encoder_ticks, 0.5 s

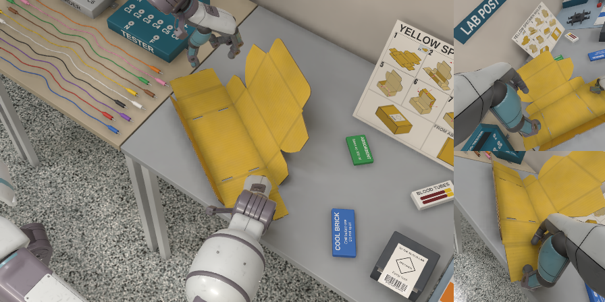R joints 85 60 -76 107 78 -44 -12, 683 -216 10, 2 1 -100, 59 81 2, 34, tips 20 21 139, 23 96 141, 8 54 93. L joints 129 40 -90 115 72 -84 74, 689 54 318, -9 0 -100, -100 3 9, 48, tips 21 -11 152, 22 -105 154, 8 -55 93. Torso joints 450. Base. Camera 326 -899 1483, 21 50 -84, 92 -39 0
3019,2736,1183,3262,2941,1543,1916,34,20,21,139,23,96,141,8,54,93,3512,2508,1022,3355,2863,1093,2891,48,21,-11,152,22,-105,154,8,-55,93,450,0,0,2048

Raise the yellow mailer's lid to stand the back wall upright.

3015,2727,1176,3245,2942,1540,1905,37,19,21,140,22,102,144,8,55,93,3509,2627,988,3379,2792,1055,2981,78,21,10,153,22,-125,154,8,-54,93,448,0,0,2048
